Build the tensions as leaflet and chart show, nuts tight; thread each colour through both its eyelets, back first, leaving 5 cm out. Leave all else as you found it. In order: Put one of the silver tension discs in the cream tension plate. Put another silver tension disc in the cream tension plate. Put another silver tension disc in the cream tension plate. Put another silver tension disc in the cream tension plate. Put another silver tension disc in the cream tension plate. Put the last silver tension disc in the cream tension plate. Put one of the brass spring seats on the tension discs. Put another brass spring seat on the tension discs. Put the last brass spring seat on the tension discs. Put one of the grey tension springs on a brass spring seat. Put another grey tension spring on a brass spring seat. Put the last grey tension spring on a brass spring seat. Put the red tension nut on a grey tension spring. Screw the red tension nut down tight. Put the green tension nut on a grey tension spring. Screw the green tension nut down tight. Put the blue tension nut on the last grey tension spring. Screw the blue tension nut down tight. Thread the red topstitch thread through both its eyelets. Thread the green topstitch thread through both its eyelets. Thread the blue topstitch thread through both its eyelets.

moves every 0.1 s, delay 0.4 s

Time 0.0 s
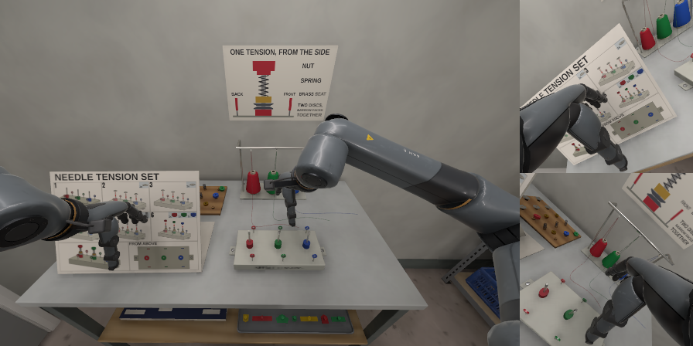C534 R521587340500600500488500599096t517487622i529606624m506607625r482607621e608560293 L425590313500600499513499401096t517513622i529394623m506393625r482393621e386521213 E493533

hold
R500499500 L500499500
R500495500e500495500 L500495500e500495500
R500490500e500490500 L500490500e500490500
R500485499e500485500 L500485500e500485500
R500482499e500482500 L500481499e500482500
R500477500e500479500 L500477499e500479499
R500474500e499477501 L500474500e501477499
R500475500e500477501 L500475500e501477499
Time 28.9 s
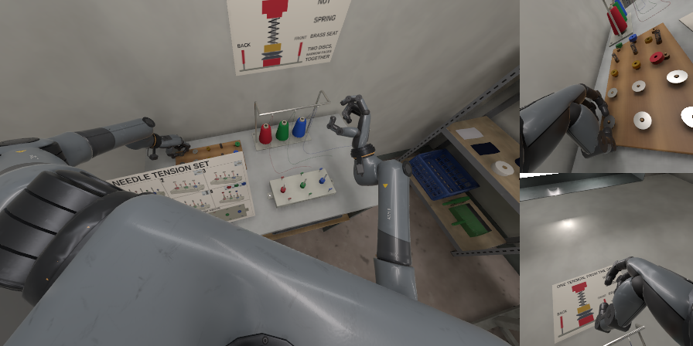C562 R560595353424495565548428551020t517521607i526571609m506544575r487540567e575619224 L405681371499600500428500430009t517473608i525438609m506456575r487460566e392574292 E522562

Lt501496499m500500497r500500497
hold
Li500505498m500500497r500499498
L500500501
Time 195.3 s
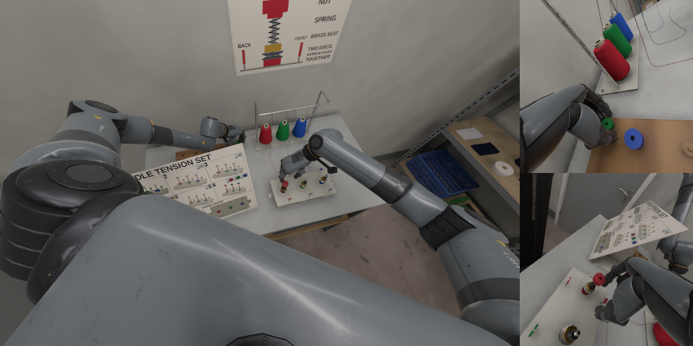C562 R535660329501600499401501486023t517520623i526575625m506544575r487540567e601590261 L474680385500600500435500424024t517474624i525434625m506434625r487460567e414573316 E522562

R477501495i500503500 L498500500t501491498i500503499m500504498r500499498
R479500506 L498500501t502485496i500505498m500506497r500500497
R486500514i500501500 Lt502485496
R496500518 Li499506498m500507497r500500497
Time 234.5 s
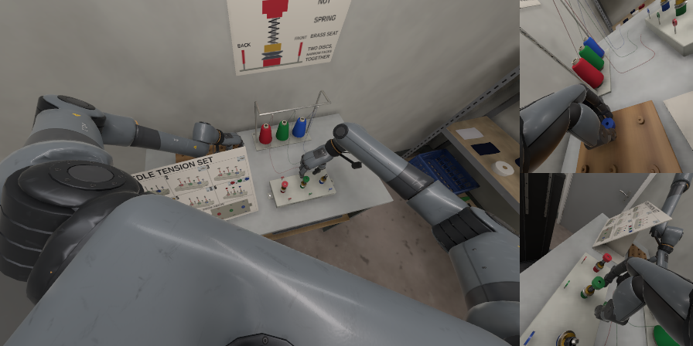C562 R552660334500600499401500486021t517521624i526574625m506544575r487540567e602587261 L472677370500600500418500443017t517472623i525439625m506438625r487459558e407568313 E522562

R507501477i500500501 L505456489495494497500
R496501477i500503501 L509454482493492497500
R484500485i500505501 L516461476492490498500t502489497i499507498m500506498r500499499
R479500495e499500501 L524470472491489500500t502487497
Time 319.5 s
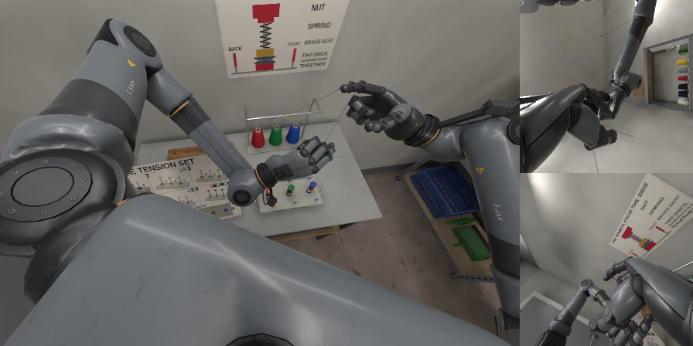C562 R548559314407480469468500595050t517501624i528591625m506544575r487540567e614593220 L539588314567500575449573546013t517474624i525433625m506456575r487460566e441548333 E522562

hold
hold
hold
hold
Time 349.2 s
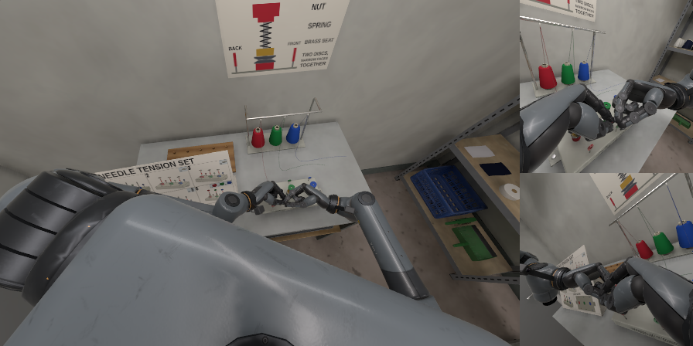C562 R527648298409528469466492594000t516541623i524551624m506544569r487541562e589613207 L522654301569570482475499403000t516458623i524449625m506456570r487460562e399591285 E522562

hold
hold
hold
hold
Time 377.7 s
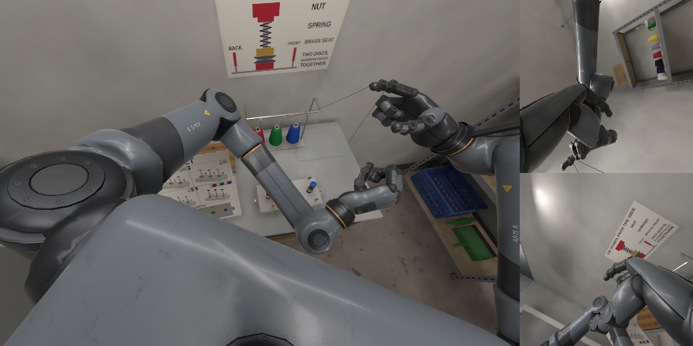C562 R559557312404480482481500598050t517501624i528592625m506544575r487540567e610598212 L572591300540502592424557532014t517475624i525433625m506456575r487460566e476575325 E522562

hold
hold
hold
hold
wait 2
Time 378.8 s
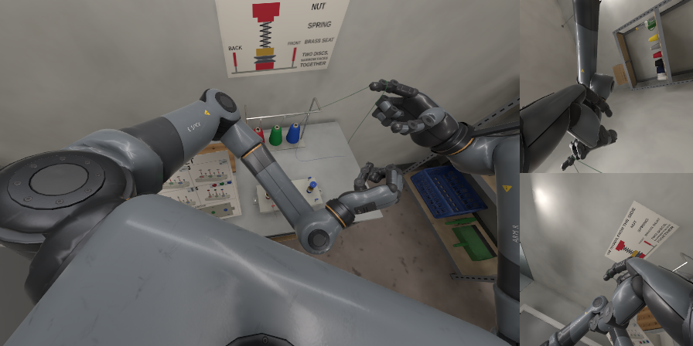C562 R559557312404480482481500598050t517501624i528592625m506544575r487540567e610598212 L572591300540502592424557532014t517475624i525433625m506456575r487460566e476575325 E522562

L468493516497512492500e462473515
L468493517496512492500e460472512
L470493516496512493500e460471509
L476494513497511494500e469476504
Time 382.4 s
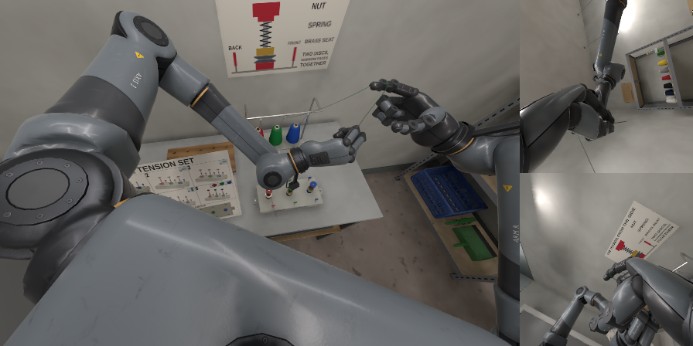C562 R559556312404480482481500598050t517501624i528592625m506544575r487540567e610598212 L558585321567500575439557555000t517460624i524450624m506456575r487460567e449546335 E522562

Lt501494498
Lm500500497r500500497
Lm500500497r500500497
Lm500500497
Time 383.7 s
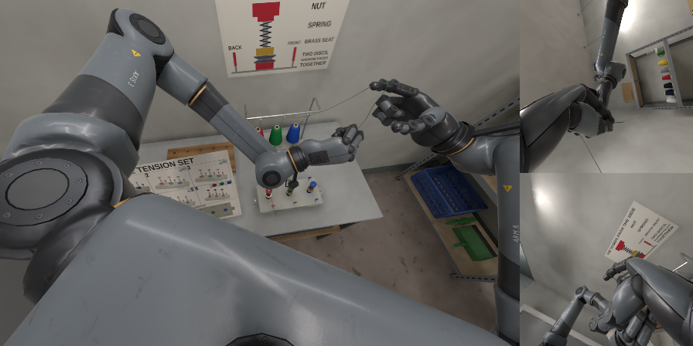C562 R559556312404480482481500598050t517501624i528592625m506544575r487540567e610598212 L557583321566500575439557555000t515457624i524449625m506456569r487459561e446543334 E522562

R508504504501500495500 L500500500
R516507508502500489500
R520509511503500485500
R522511512503500483500
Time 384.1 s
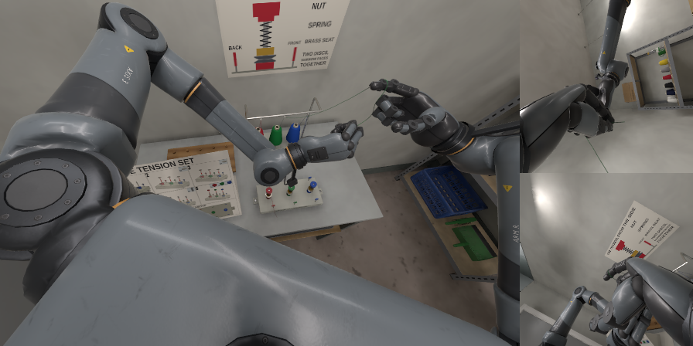C562 R559556312404480482481500598050t517501624i528592625m506544575r487540567e610598212 L557582322567500575439557555000t515457624i524449625m506456569r487459561e446543334 E522562

R523511512503500483500
R522510512504500483500 L500501500499500500500
R521510511504500483500 L498506501494499502500
R520509510503500484500 L496512503489498503500e495502501
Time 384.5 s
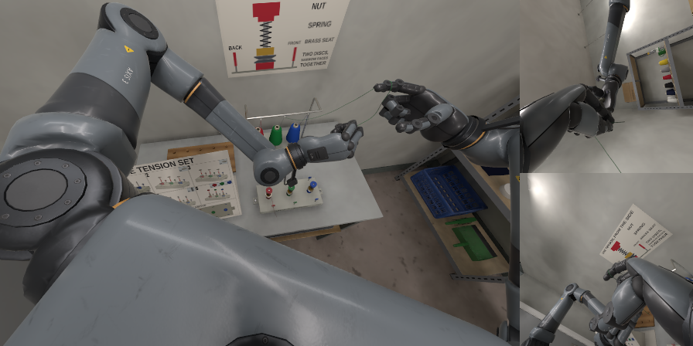C562 R566560316402497481481500598050t517501624i528592625m506544575r487540567e614593217 L557582322567500575439557555000t515457624i524449625m506456569r487459561e446543334 E522562

R512506506 L494516504485497504500e494503500
R504502502500501497500 L494519504483497505500e493504499
R500500500500501499500 L495520504483497506500e493504499
L496519504483496506500e493504499
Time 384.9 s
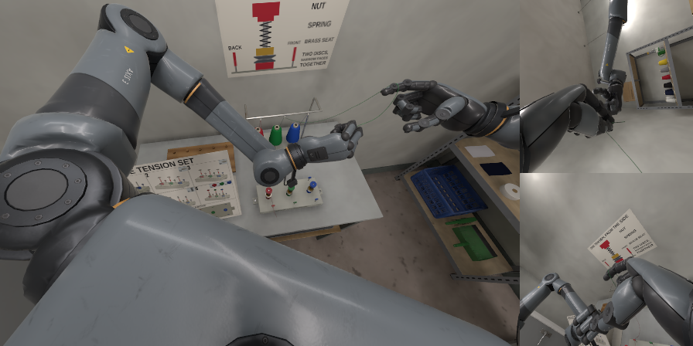C562 R576566321404523482481500598050t517501624i528592625m506544575r487540567e618586222 L556584322566506575437559550000t515457624i524449625m506456569r487459561e445544334 E522562

L496520505483496506500e494503499
R499502501501499500500t500503500i500497500 L496520505483497506500e495502499
R496511503505496498500t500508500i499491500 L496521506483497506500e495500499
R492521505509494495500t500512500i499488500 L496521506483497506500
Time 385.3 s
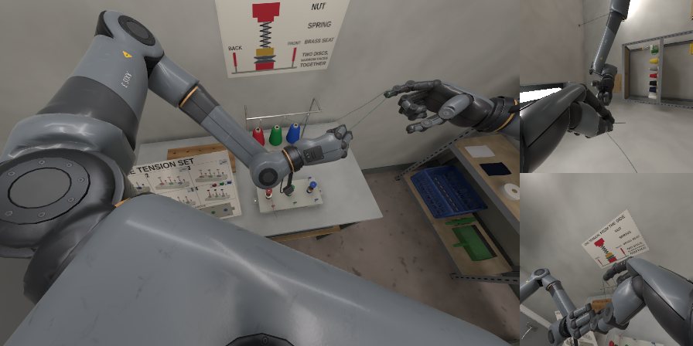C562 R578567322406528483482500598050t517501624i528592625m506544575r487540567e619586222 L554594324561529574430564532000t515457624i524449625m506456569r487459561e442546334 E522562

R489528506512492494500t500511500i499488500 L495521507483497507500
R488531506513491493500t500510500i499488500 L495522507483497507500
R488532507514491493500t500509500i499488500 L495523508483497507500
R488532507514490493500t500508500i499488500 L495524509483496507500e498497499
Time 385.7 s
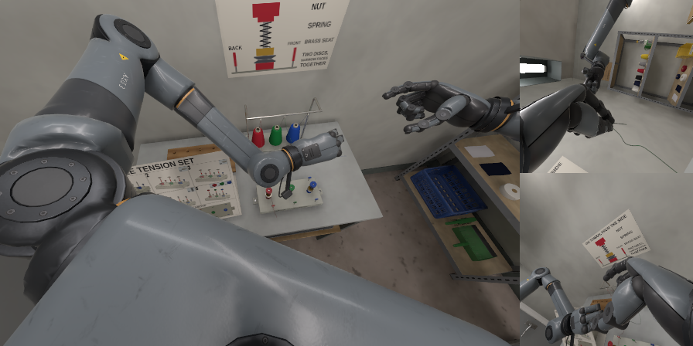C562 R577570323407531481478496598043t517505624i527586625m506544575r487540567e617588225 L552603326553552566424564511000t515457624i524449625m506456569r487459561e440547333 E522562

R488533506514490493500t500507500i499489500 L494524510483496507500
R488533506514491493500t500509500i499495500 L494525511484497506500
R488532506513491493500t500510500i500496500 L492526512484497506500
R488531506513491493500t500502499i499496499m500500499e493504513 L491526513483497507500e496499499
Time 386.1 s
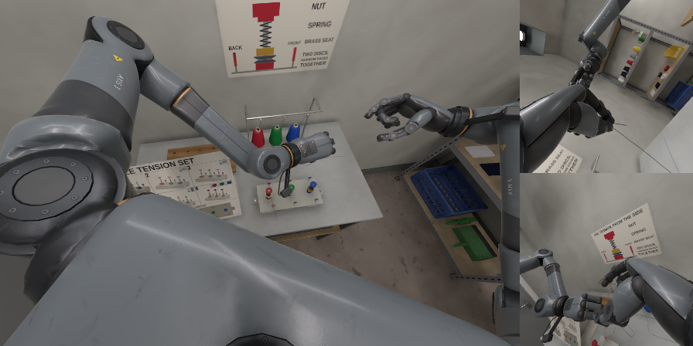C562 R572585326414545476464480591023t517517624i526571625m506544575r487540567e613593231 L549614329544573552417556492000t515457624i524449625m506456569r487459561e437546333 E522562

R488531506514490493500t500501499i499494499m500500497r500500498e496501506 L491526515483497506500e498498499
R489530506514490493500t500503500i500499500m500500501r500501500e491505513 L491526516483497506500
R490530507514491493500t500503500i500499500m500500501r500500499e488507513 L490528516483497506500
R489530506514491493500t500504500i500499500m500500499r500500499 L489528516483497506500
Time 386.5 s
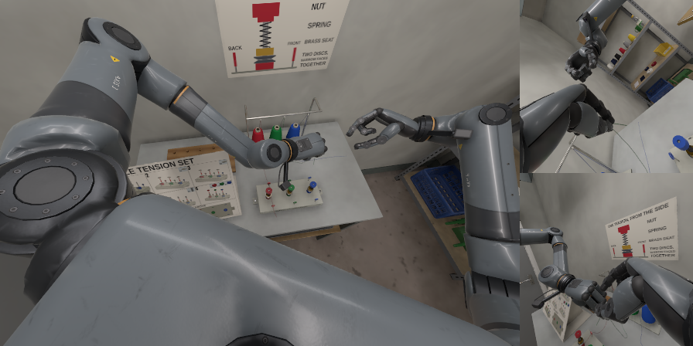C562 R567600328423558475449467579010t517527624i525563625m506544575r487540567e608597236 L546626333534588534414543475000t515457624i524450625m506456569r487459561e435547332 E522562

R489530506514490493500t500502500i500502500m500500501r500500501 L488528515483497506500
R489530506514490493500m500500501r500500501 L489528514483497505500
R489530505514490493500 L490529514483496505500
R490529505513491493500 L491530512483496505500
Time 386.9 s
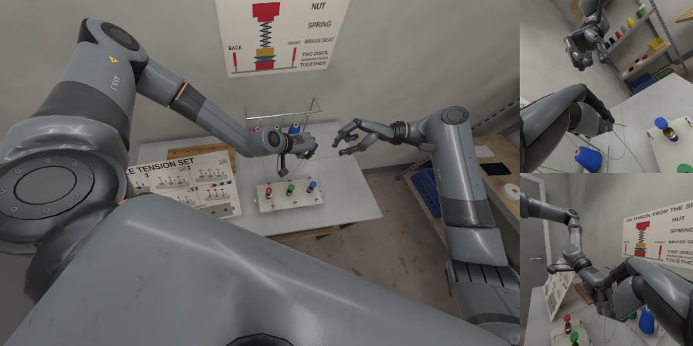C562 R563613331433571478435457563006t517529623i525560625m506544575r487541566e604599242 L541639339525596511412527461000t515457624i524450625m506456569r487459561e435549332 E522562

R490529504513491493500 L492530509483497505500
R489530504514490493500 L494529506483497505500
R488530504514490493500 L497527503485496504500
R487530503514491494500 L498526499488497504500
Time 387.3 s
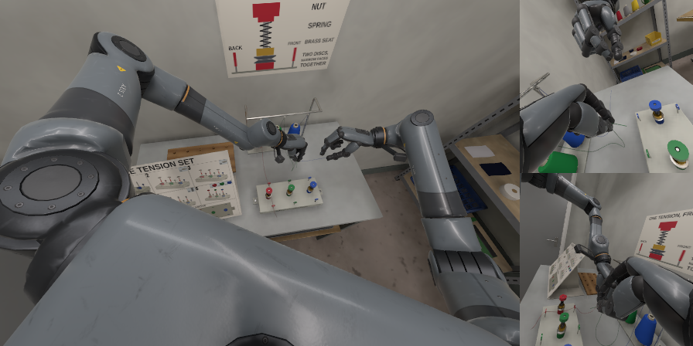C562 R558627334443581485422454542005t517531623i525562625m506544575r487540566e600600247 L537651344517598487413509452000t515457624i524450625m506456569r487459561e437554332 E522562

R487531502513491494500 L499523496493498502500
R487531500512492494500 L500518495498499501500
R488525500508495496500 L500510496
R491520500
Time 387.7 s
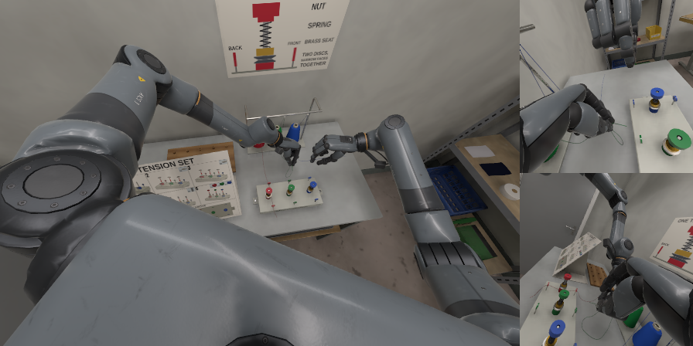C562 R554641336453588495413455521005t517531623i525562625m506544575r487540566e595602250 L534664345512592464415491448000t515457624i524450625m506456569r487459561e444560333 E522562

R494511500
hold
hold
hold
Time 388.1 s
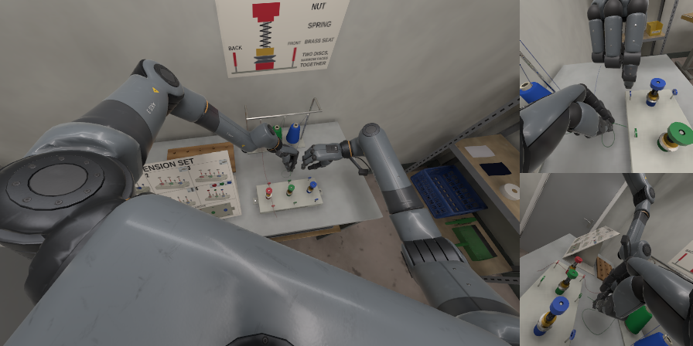C562 R549653337459591503409459506005t517531623i525562625m506544575r487540566e591604251 L534670344511591460416487447000t515457624i524450625m506456569r487459561e446564332 E522562

hold
L500500500
hold
hold
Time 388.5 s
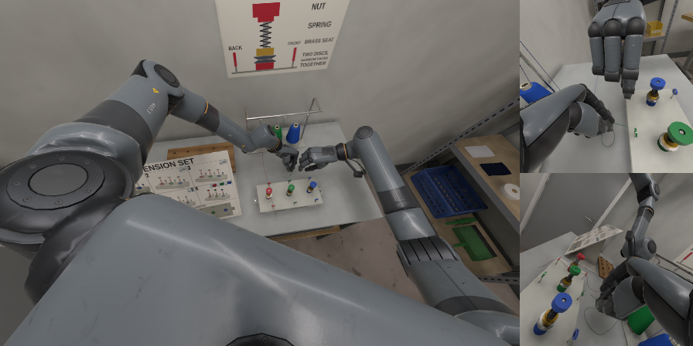C562 R548655337460591503409460506005t517531623i525562625m506544575r487540566e590604251 L534670344511591460416487447000t515457624i524450625m506456569r487459561e446564332 E522562

hold
hold
hold
hold
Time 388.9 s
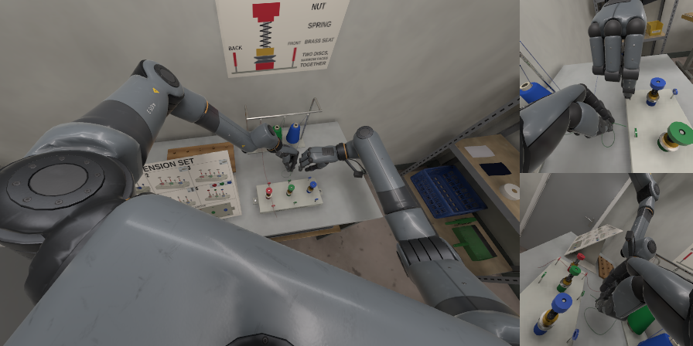C562 R548655337460591503409460506005t517531623i525562625m506544575r487540566e591604251 L534670344511591460416487447000t515457624i524450625m506456569r487459561e446564332 E522562

hold
hold
hold
hold
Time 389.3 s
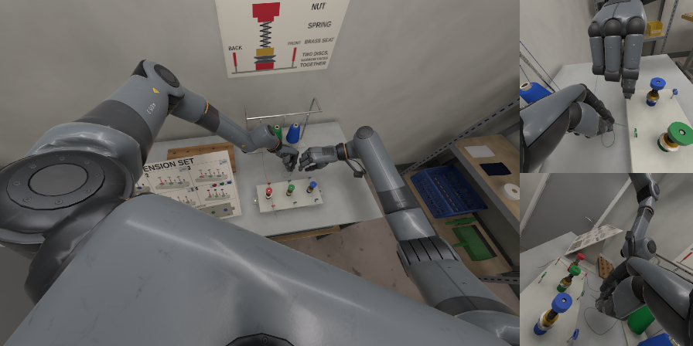C562 R548655337460591503409460506005t517531623i525562625m506544575r487540566e591604251 L534670344511591460416487447000t515457624i524450625m506456569r487459561e446564332 E522562

hold
hold
L497505496
L495510493
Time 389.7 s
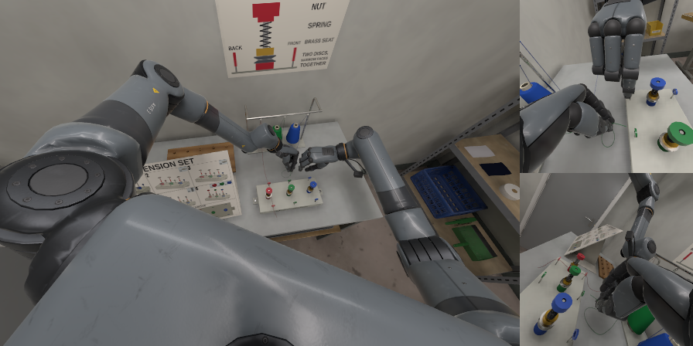C562 R548655337460591503409460506005t517531623i525562625m506544575r487540566e591604251 L534670344511591460416487447000t515457624i524450625m506456569r487459561e446564332 E522562

R500500500 L496508495
hold
hold
hold
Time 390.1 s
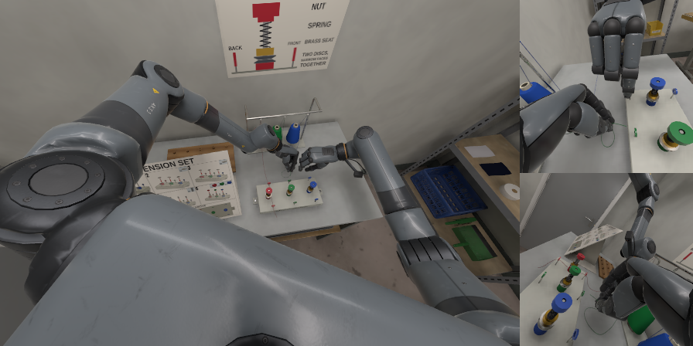C562 R548655337460591503409460506005t517531623i525562625m506544575r487540566e590604251 L533672343511591460416487447000t515457624i524450625m506456569r487459561e445565331 E522562

L501501497
L501502495
L501502493
L500500493
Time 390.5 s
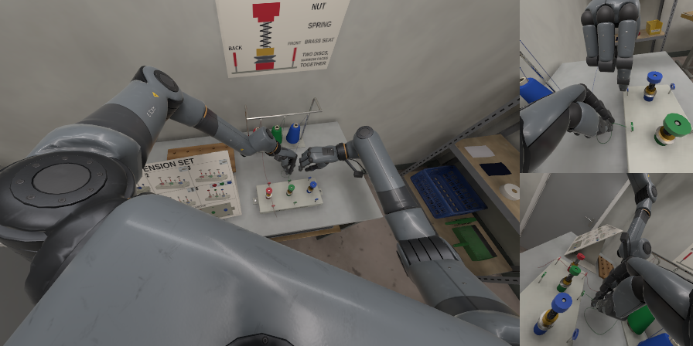C562 R548655337460591503409460506005t517531623i525562625m506544575r487540566e591604251 L533673342511591460416487447000t515457624i524450625m506456569r487459561e445566331 E522562

L500499492
L499499491
L499499489
L499499489
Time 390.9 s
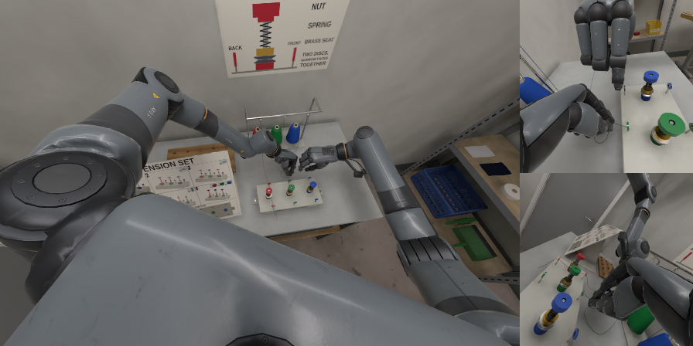C562 R548655337460591503409460506005t517531623i525562625m506544575r487540566e591604251 L533673339511591460416487447000t515457624i524450625m506456569r487459561e444567331 E522562

L499499493
hold
hold
L500500501
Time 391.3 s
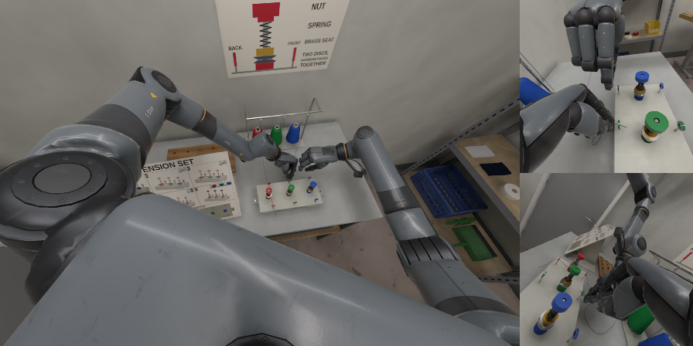C562 R548655337460591503409460506005t517531623i525562625m506544575r487540566e590604251 L533673335511591461416487447000t515457624i524450625m506456569r487459561e443566331 E522562

hold
hold
R495503495501505499500
R490507491503511499500
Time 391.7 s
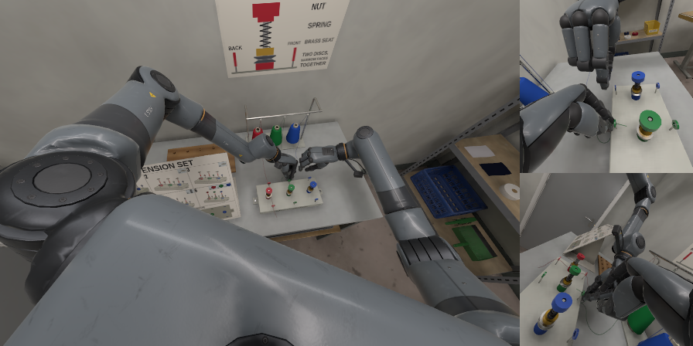C562 R548655337460591503409460506005t517531623i525562625m506544575r487540566e591604251 L533673335511591460416487447000t515457624i524450625m506456569r487459561e443566331 E522562

R488508488505514499500
R487508487505515498500
R485509486505515498500
R485509487505515499500
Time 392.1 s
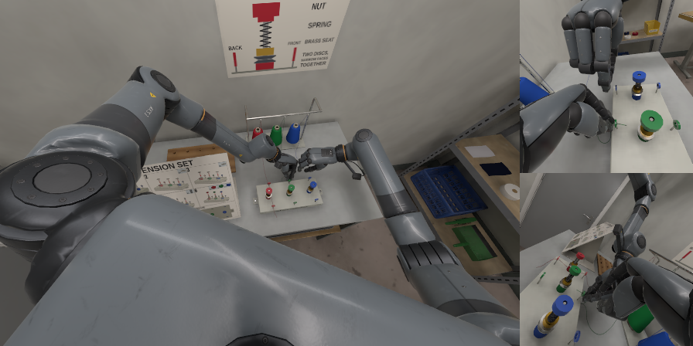C562 R546657335461592508409460513005t517531623i525562625m506544575r487540566e591607245 L533673335511591460416487447000t515457624i524450625m506456569r487459561e443566331 E522562

R485509488505515499500e492510462
R486509488505515498500
R489510491504511499500
R493511495503507500500
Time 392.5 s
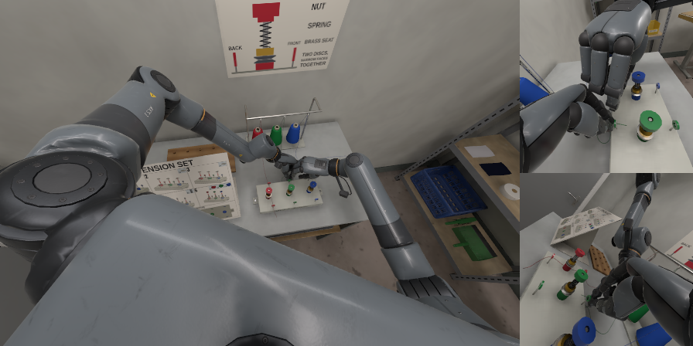C562 R540660330467592523413461530005t517531623i525562625m506544575r487540566e588613229 L533673335511591460416487447000t515457624i524450625m506456569r487459561e443566331 E522562

R496508499
hold
hold
hold
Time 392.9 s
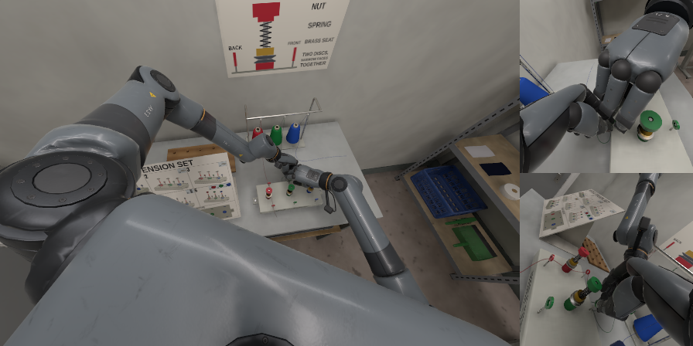C562 R536664327473591533419460543005t517531623i525562625m506544575r487540566e584616218 L533673335511591460416487447000t515457624i524450625m506456569r487459561e443566331 E522562

hold
hold
R500506500500500499500
R500511501
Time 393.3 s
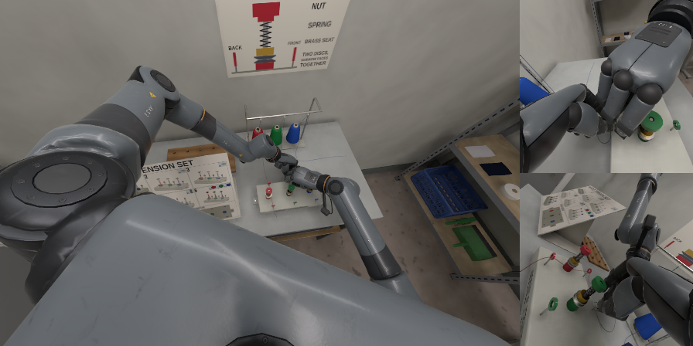C562 R535665327473590533419460543005t517531623i525562625m506544575r487540566e583616217 L533673335511591460416487447000t515457624i524450625m506456569r487459561e443566331 E522562

R500513502
R500511502
R499507501
R499502500
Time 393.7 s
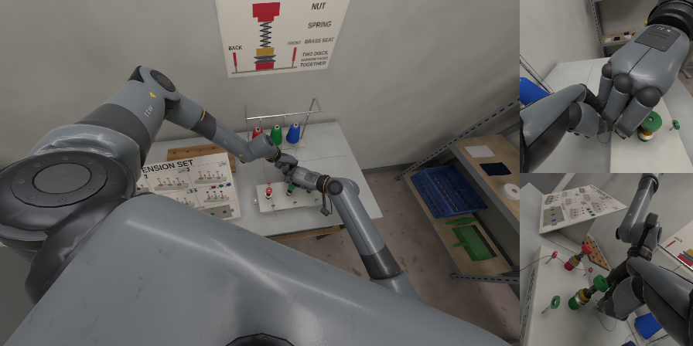C562 R536668327474591533419461543005t517531623i525562625m506544575r487540566e583617218 L533673335511591460416487447000t515457624i524450625m506456569r487459561e443566331 E522562

hold
Rt500502500i500498500
Rt500504500i500496500
Rt500504500
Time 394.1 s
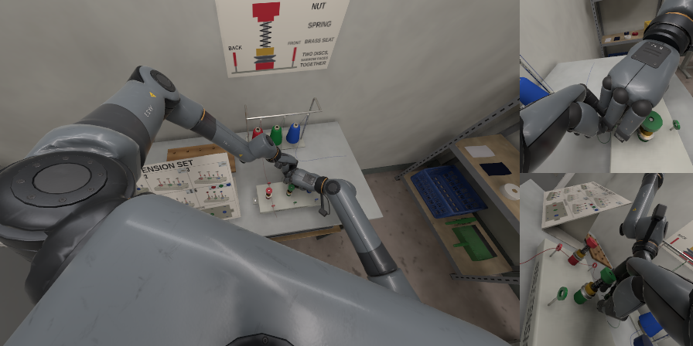C562 R535671328474591533418461543005t517531623i525562625m506544575r487540566e583617219 L533673335511591460416487447000t515457624i524450625m506456569r487459561e443566331 E522562

Rt500504500i500496500
Rt500504500i500496500
Rt500504500i500496500
Rt500504500i500495500
Rt500504500i500495500
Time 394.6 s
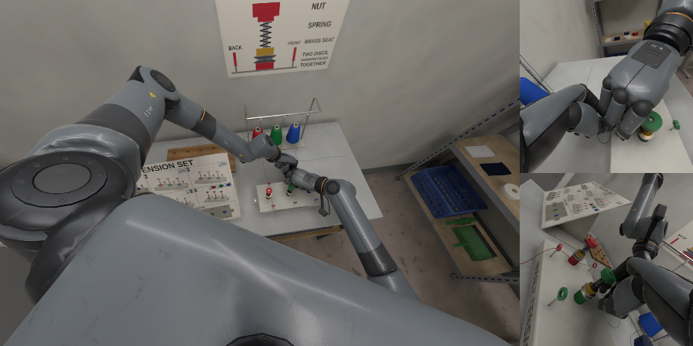C562 R535671328474591533418461543000t517535623i524558625m506544575r487540566e583617219 L533673335511591460416487447000t515457624i524450625m506456569r487459561e443566331 E522562

Rt500504500
Rt500503499i500496499m500500499
Rt500504499i499495498m500500497r500500498
Rr500500497
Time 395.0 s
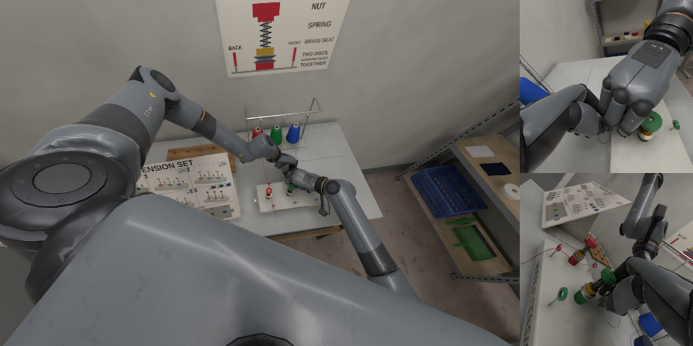C562 R535671328474591533418461543000t517539623i524553625m506544575r487540566e583617219 L533673335511591460416487447000t515457624i524450625m506456569r487459561e443566331 E522562

Rm500500497
Rm500500497r500500497
Rm500500497 Lt502499499i500502499m500500501r500500501
Rr500501498 Lt502505500i501495500m500500504r500501504
Lt502509500i501491500m500500505r500501505
Rm500500499 Lt501510500i501490500m500500505
Lr500500502
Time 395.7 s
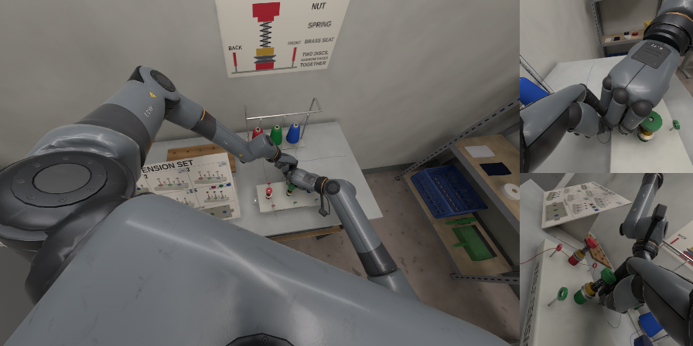C562 R535671328474591533418461543000t516541623i524550624m506544570r487540562e583617219 L533673335511591460416487447000t515457624i524450625m506456569r487459561e443566331 E522562

Lt500503500m500500501r500500501
hold
R501499500
R503493499
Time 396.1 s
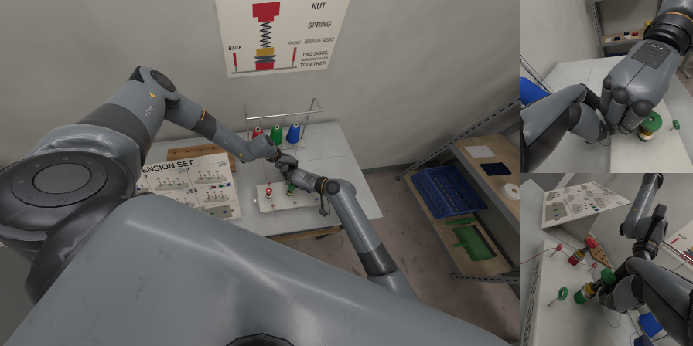C562 R535671328474591533418461543000t516541623i524550624m506544569r487541561e583617219 L533673335511591460416487447002t517467624i525440624m506456575r487460566e443566331 E522562

R505487499499501500500 L500499501
R506485499495502503500 L498492506
R506485500491502506500 L497483512500499500500
R507485500488503508500 L497477513499495501500
R508485499486505509500 L498474510497490502500t500503500i500497500
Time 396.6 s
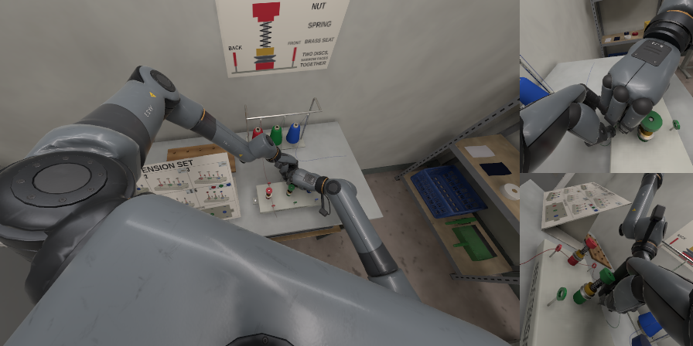C562 R536669327474591533419461543000t516541623i524550624m506544569r487541561e584616218 L533673335511591460416487447003t517468624i525439624m506456575r487460567e443566331 E522562

R510485497485505510500 L500473503495486503500
R510485495484505510500 L503474495494484502500t500503500
R510485492484505510500 L505478491494483500500
R509485488485505510500 L505481491493483498500e496488500
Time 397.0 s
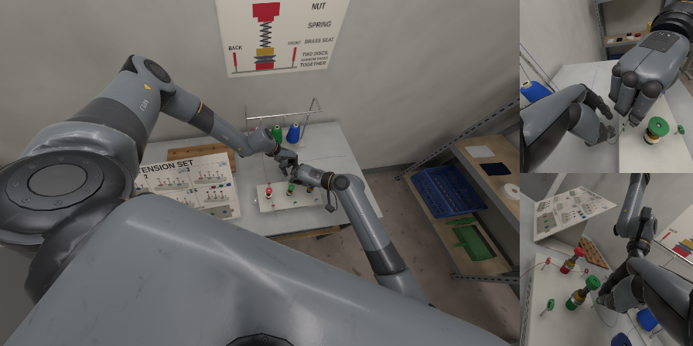C562 R539662327467592521424461552000t516541623i524550624m506544569r487541561e586615220 L532665339512591460419486443003t517468624i525439624m506456575r487460567e442556333 E522562

R508487484485505510500t501503499 L505483493493483496500e492495499
R507488482485505511500 L506485493494483495500e486505497
R507490480485504512500 L507486493495483493500e478514494
R506491480486504512500 L508486492497484491500e475525491
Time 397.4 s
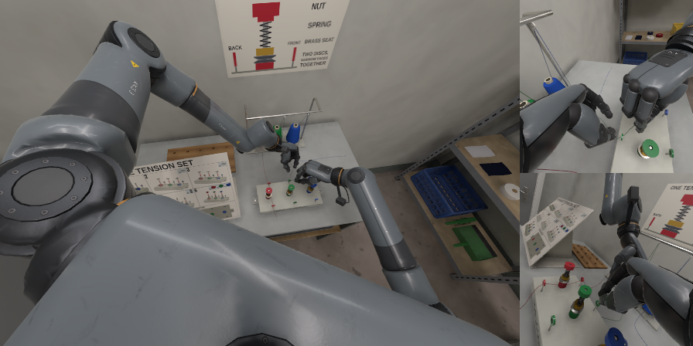C562 R543656323454589503435464567000t516541623i524550624m506544569r487541561e589614220 L533655337522587456436479426008t517471624i525436624m506456575r487460567e441547334 E522562

R505495481486503513500 L508486491499484489500e471533487
R505496483487503513500 L509484489501485488500e473538484
R505498486487503513500 L510480484505487488500e476543480
R505499488486503513500 L512477479509489488500e481544479
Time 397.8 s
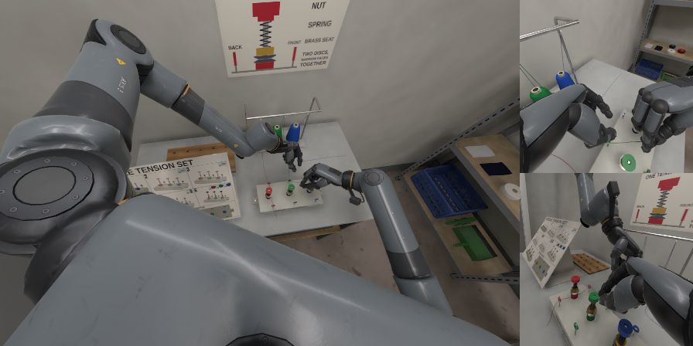C562 R545650315439579488446470579000t516541623i524550624m506544569r487541561e590613214 L537648335540581457454477414008t517471624i525436624m506456575r487460567e433552331 E522562

R504500489486502513500 L511477479510492490500e491533484
R505500491487502513500 L510481481508495493500
R505501492487502514500 L507489488505498496500
R505502493487503513500
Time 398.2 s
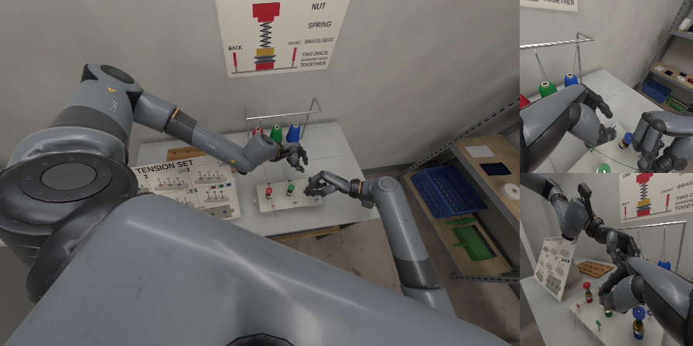C562 R547648307425562478455477587000t516541623i524550624m506544569r487541561e590613211 L542640329561574471470487405008t517471624i525436625m506456575r487460567e423569323 E522562

R504501495488502510500
R502500496491501507500
R501500498496501504500
hold
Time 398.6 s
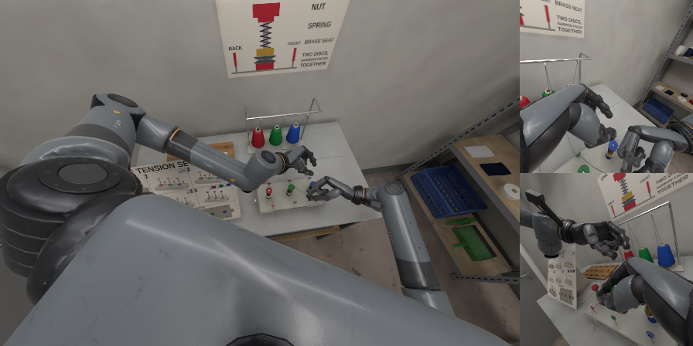C562 R549648303413540470462487592000t516541623i524550624m506544569r487541561e589613211 L545633323568571483476499403008t517471624i525436625m506456575r487460567e423574322 E522562

R500500500
hold
hold
hold
